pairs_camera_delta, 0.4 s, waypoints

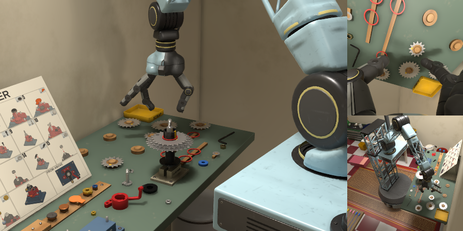R -25 -32 1452, -1 93 36, -99 -7 15, 68, tips 0 -47 173, 30 125 157, 0 45 175, -30 124 157. Camera 618, 0 -93 -36

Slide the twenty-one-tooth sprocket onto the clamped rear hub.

position x=-8 y=+19 z=+119 rotation rx=+0.6 ry=-21.3 rz=-9.2 grip=-1 thumb thumb_x=+0 thumb_y=+0 thumb_z=+0 middle middle_x=+0 middle_y=+0 middle_z=+0 ring ring_x=+0 ring_y=-1 ring_z=+1
